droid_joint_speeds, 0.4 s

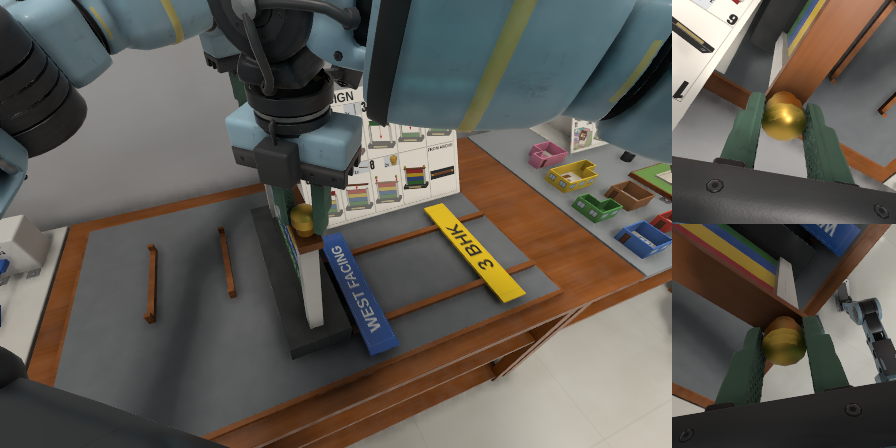R joints 134 -7 -86 79 -74 95 -87, 419 119 312, 1 0 -100, -11 -99 0, 30. L joints 129 25 -90 44 -86 102 75, 660 294 313, 0 0 -100, -83 56 0, 30. Torso joints 411. Base. Head 15 46. Camera 188 20 558, 67 18 -72, 26 -97 0

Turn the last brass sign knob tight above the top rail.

[0.15, 0.00, -0.18, -0.01, 0.19, -0.15, 1.95, 1.00, -0.01, 0.01, 0.04, 0.02, -0.04, 0.01, -1.90, 1.00, 0.000, 0.000, 0.000, 0.000, 0.00, 0.00]
